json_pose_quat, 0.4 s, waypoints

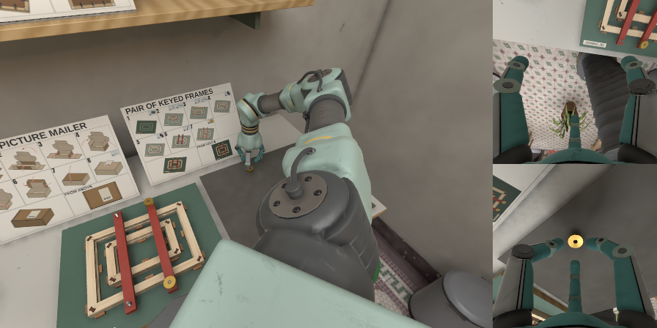R 319 -675 61, 0 0 -100, -98 21 0, 40, tips 0 -28 146, 24 14 147, -24 15 146. L 444 85 345, 0 0 -100, 0 -100 0, 142, tips 0 82 147, 71 -41 147, -71 -41 147. Base. Head -65 44. Camera 60 -78 684, 30 -65 -70, -91 -42 0
{"right": {"position": [0.319, -0.675, 0.061], "rotation": [0.000, 0.627, -0.779, 0.002], "gripper": 0.040, "thumb": [0.000, -0.028, 0.146], "index": [0.024, 0.014, 0.147], "middle": [-0.024, 0.015, 0.146]}, "left": {"position": [0.444, 0.085, 0.345], "rotation": [0.001, -1.000, 0.000, 0.001], "gripper": 0.142, "thumb": [0.000, 0.082, 0.147], "index": [0.071, -0.041, 0.147], "middle": [-0.071, -0.041, 0.147]}, "base": [0.000, 0.000, 0.000], "head": [-1.141, 0.772]}

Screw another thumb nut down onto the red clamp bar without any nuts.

{"right": {"position": [0.317, -0.674, 0.023], "rotation": [-0.001, 0.626, -0.779, -0.002], "thumb": [0.000, -0.029, 0.146]}}
